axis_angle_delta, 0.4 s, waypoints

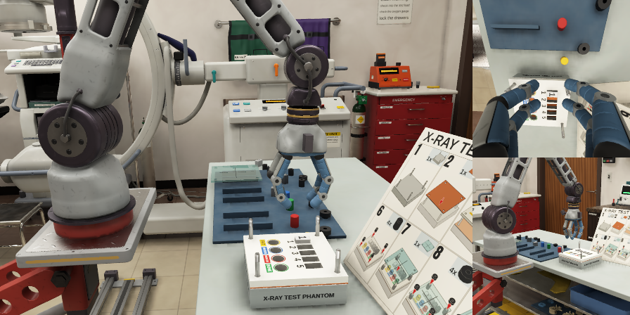R 699 -77 129, -4 -3 -100, 100 3 -4, 39, tips 18 -26 147, 18 29 147, -18 26 147, -18 -26 146. Base. Camera 540 -774 405, 5 96 -26, 100 -6 -3

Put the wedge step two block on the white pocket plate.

position: 0.2 15.5 -1.0; rotation: -0.39 -0.09 0.92 12.2; gripper: 3.7; thumb: 0.0 0.0 0.0; index: 0.0 -0.2 0.0; middle: 0.0 0.0 0.0; ring: 0.0 0.0 0.0
base: 0.0 0.0 0.0
